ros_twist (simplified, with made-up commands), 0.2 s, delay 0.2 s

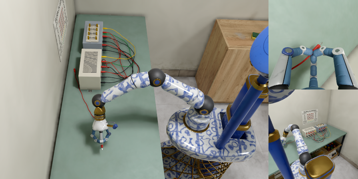R 608 197 66, -11 52 -85, 76 60 27, 3, tips 0 -10 132, 7 4 129, -8 6 133. Base. Camera 479 923 1397, -2 -65 -76, -100 -6 7

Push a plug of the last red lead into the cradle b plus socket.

twist: {linear: {x: -0.158, y: -0.032, z: 0.123}, angular: {x: 0.13, y: 0.03, z: -0.32}}
gripper: {position: 0.000}
thumb: {thumb_x: 0.000, thumb_y: 0.000, thumb_z: 0.000}
index: {index_x: -0.005, index_y: -0.002, index_z: -0.001}
middle: {middle_x: 0.006, middle_y: -0.002, middle_z: -0.002}
cmd_vel: {linear: {x: 0.000, y: 0.000}, angular: {z: 0.00}}
